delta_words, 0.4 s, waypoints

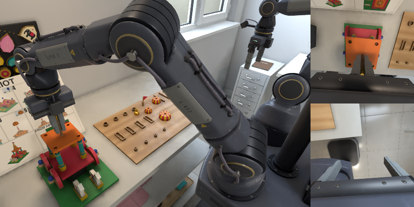R 443 338 829, 0 100 0, 71 0 71, 110. L -279 408 453, 0 100 0, 71 0 70, 7. Base. Camera 600, 1 57 82, 100 -3 0

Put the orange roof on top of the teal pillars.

R right 0 L down 11 near 1 close 7 B500500500
